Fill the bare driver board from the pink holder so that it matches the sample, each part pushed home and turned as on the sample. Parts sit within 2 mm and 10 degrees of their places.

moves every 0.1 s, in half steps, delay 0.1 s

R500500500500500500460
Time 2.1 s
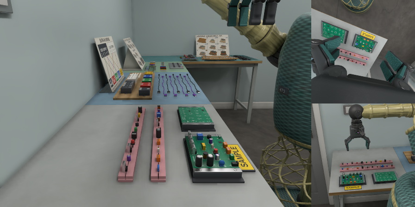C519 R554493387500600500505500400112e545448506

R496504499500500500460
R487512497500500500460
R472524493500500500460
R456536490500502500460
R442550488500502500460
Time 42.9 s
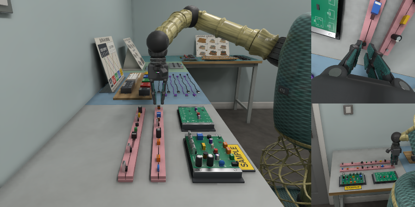C519 R502564467500600500400500502018e550478573

hold
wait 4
R501504498
R501510498
R501516498
R500516500
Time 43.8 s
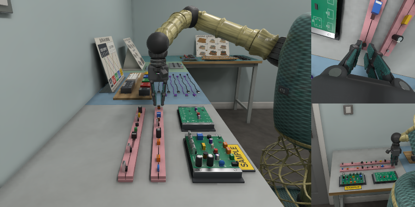C519 R502566467500600500400500502018e549479573

R502512501
R503508500
R501504498
hold
R500498500500500500482
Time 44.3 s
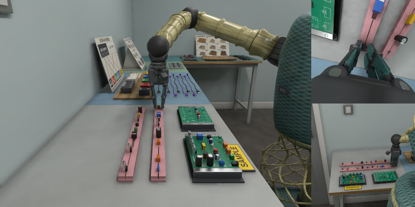C519 R502568467500600500400500502018e549479573

hold
hold
hold
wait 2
R501490498500498500500
R502476494500494500500
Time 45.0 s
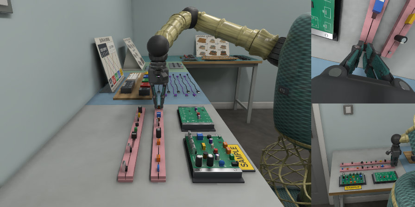C519 R502567467500600500400500502010e549479573

R514462477500474500500
R528456461500450500500
R542460441500426500500
R550470424500406500500e474502460
R556486414500392500500e466512451
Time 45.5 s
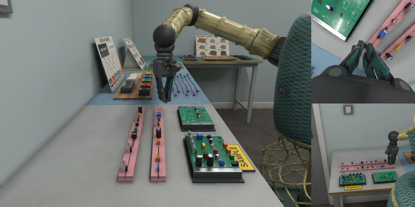C519 R511557455499600500414500449010e546476567

R560496412500388497500e462514442
R558504418500394497500e463516441
R551508426498406499500e467518446
R539514444498428499500e473520457
R525518464500452500500
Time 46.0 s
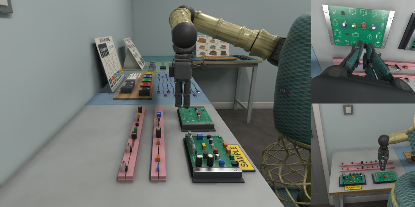C519 R525558435500600501487501401010e537480552

R513520482499476502500
R504520495
R500516500
R500510500
R500504500
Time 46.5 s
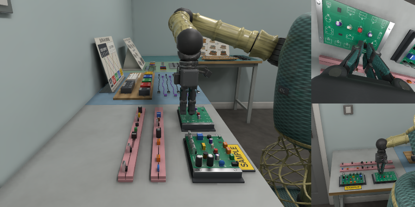C519 R527563432500600500498500400010e536483550

hold
R500500500
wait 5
R501502498
R502506501
R502506501
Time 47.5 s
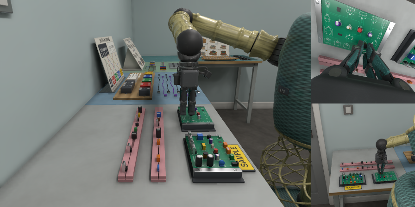C519 R527563432500600500498500400010e536483550

R500506500
R500506500
R500508500
R500508500
R501508498
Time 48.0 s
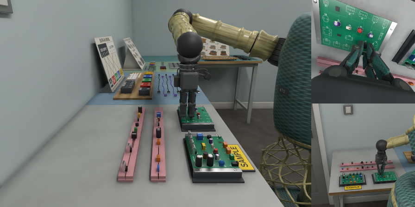C519 R527565433500600500498500400010e535484550

hold
hold
R500500500
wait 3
R500500500500500500510
R500500500500500500505
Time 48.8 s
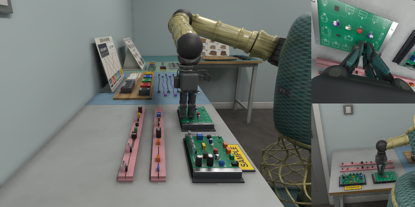C519 R527566433500600500498500400011e535484550

R501502498
hold
R500500500
hold
hold
hold
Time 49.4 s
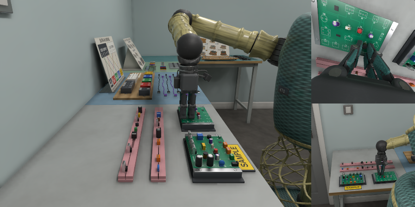C519 R527566433500600500498500400016e535484550

R501492498
R500484500
R500478500
R494474501
R472476505
R447482510500500500508
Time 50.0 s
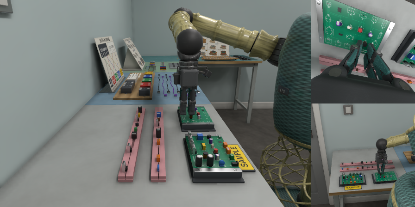C519 R526561433500600500498500400016e536482551

R421492517
R400498523
R386500525
R382502526
R389504524e488528493
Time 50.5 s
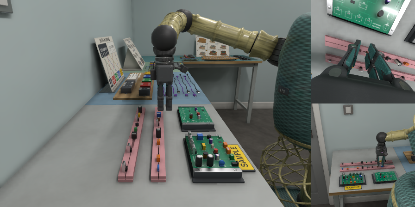C519 R500559438500600500498500400024e535486551

R400508523e488526490
R423512517
R450514510
R476514504
R494514501
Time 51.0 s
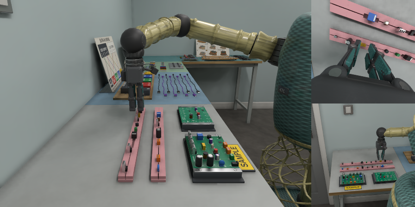C519 R479562443501600500498500400024e533491549

R500512500
R501508498
hold
hold
hold
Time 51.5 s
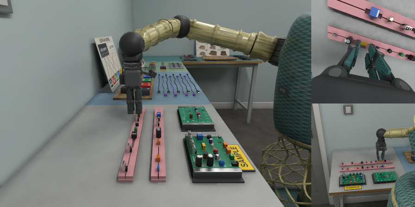C519 R479564443500600500498500400024e533491549

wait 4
R499504502
R499510502
R500514503
R502514501
R500510500
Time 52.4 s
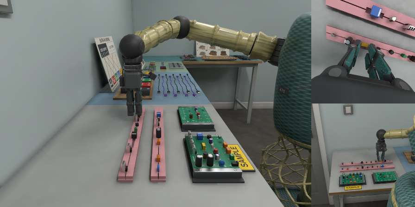C519 R479567443500600500498500400024e532493549

R500508500
hold
hold
R500498500500500500476
hold
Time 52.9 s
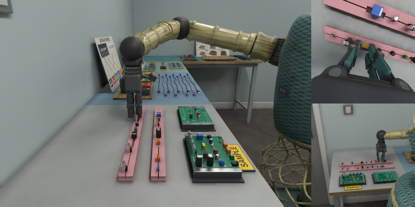C519 R479568443500600500498500400020e532493549

hold
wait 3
R501490498
R507476498
R528462497
R555456499
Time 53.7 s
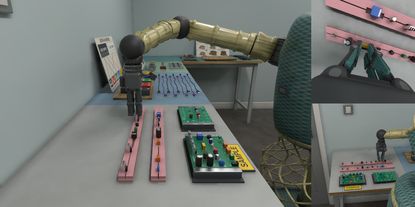C519 R480564443500600500498500400017e533490550

R582462501
R602470499
R616484498
R622494500
R617504501e515492526
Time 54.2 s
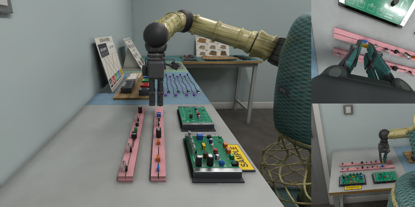C519 R506557443499600500498500400017e539482558

R604508501
R579516498
R554518498
R527520499
R507520501
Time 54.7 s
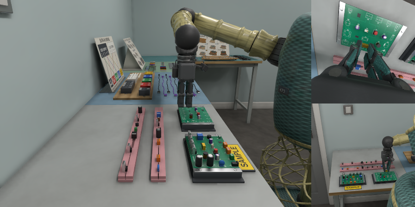C519 R528560444499600500498500400017e541482561

R500516500
R500512500
R501506498
hold
hold
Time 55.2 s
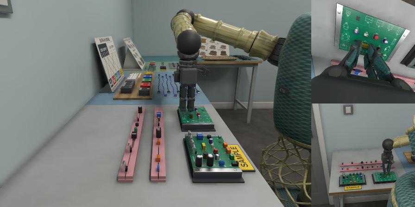C519 R528563444500600500498500400017e540483561

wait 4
R500502500
R500506500
R500508500
R500506500
R500506500
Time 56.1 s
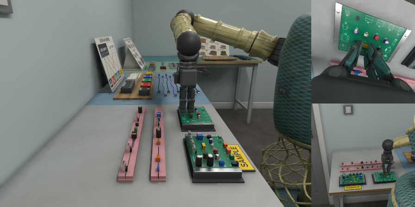C519 R528565444500600500498500400017e540484561

R500506500
R500508500
R500506500
R500504500
hold
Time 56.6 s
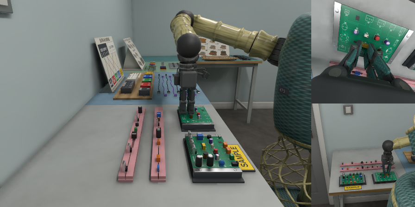C519 R528566444500600500498500400017e540485561

hold
R500500500
hold
hold
hold
R500500500500500500510
R500502500500500500504
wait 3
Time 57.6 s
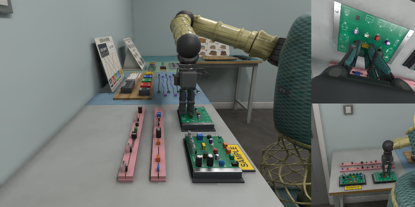C519 R528566444500600500498500400021e540485561

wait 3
R501492498
R501482498
R498472499
R494468495
R474474481
R449482465
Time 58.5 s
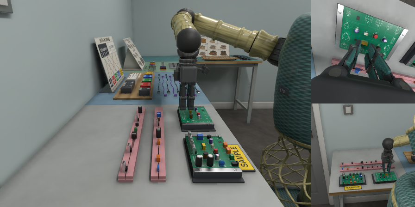C519 R527560443500600500498500400021e540482559

R426490449
R411498439
R406502435
R409506437
R429508451
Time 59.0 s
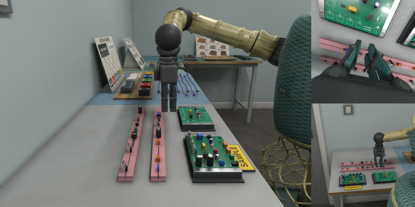C519 R505558428501600500498500400021e532484541

R452510467
R474510484
R492510494
R500508500
R502506501
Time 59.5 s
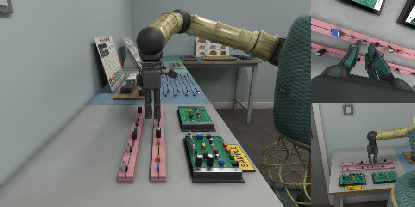C519 R496561422500600500498500400021e530486535

hold
hold
hold
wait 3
R500508500
R500514500500504500500
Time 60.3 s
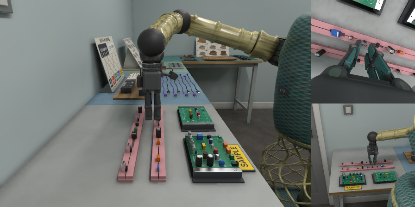C519 R496562422500600500498500400021e530486535

R500518500
R500516500
R500514500
R500510500
hold
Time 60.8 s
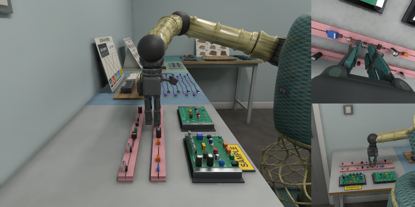C519 R496567422500600500496500400021e529488535

hold
R500500500500500500479
hold
hold
hold
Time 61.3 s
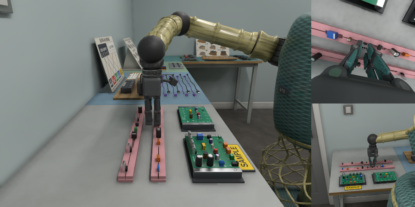C519 R496567422500600500496500400015e529488535

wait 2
R503488500
R507476504
R533462520e513484529
R562458538
R583466554500498500500
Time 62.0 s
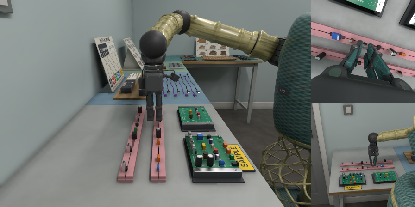C519 R501561425500600500496500400015e532484541

R592478558501496498500
R580498551
R559512539
R533520520
R512522505
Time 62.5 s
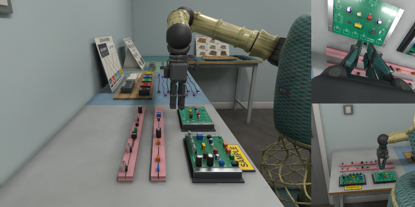C519 R520559438499600500498500400015e538481555

R501518498
R500512500
hold
hold
hold
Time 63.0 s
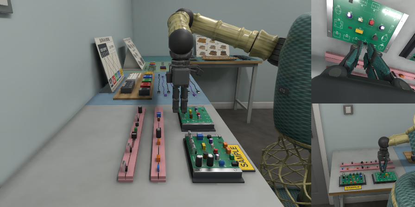C519 R521562438500600500498500400015e538483555

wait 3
R500502500
R498506499
R498508499
R501506498
R501506498
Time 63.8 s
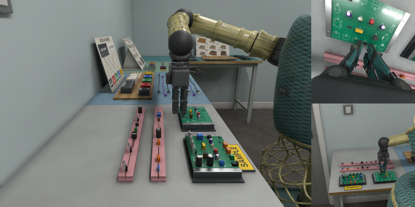C519 R521564438500600500498500400015e537483554

R500508500
R500508500
R500510500
hold
hold
R500500500
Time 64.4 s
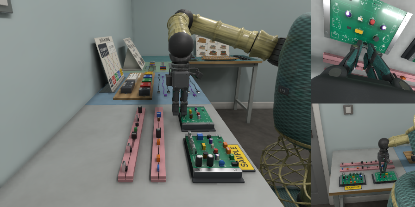C519 R521565438500600500498500400015e537484555

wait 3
R500500500500500500510
R501502498500500500504
hold
R498502499
hold
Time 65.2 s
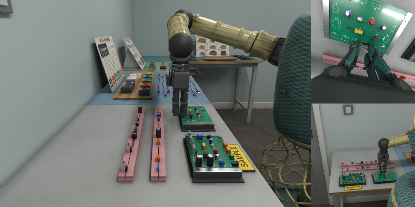C519 R521565438500600500498500400019e537484554

R500500500
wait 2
R501492498
R501484498
R500476500
R498472499
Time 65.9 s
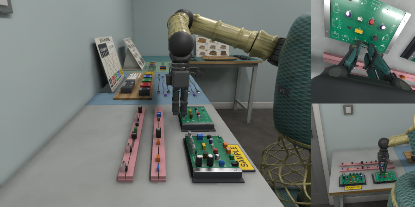C519 R521563438500600500498500400019e538483555

R494476492500506500500
R488482483500514500497
R471492463500530500500
R455498442500548500500
R442502420500564500500
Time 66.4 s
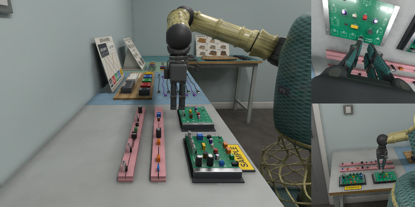C519 R516558432500600500481500402016e536479546

R432500407502576501500
R424498398502584501500
R419500394499590502500
R419500394500590503500
R423500399500584503500
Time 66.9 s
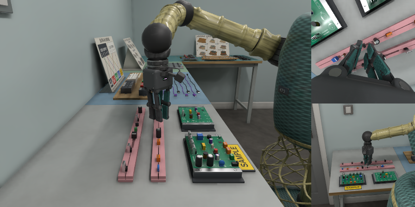C519 R496558406501600500418501442016e530477514

R431502408499576504500
R440504422499566504500
R458506444497548503500
R473510464497530503500
R486510483499516502500
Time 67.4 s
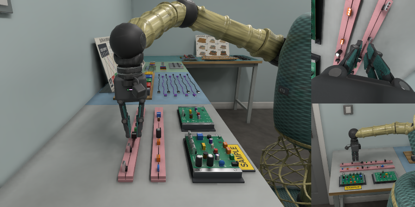C519 R481560385501600500400501498016e529480492

R497510495
R500508500
R502506501
hold
hold
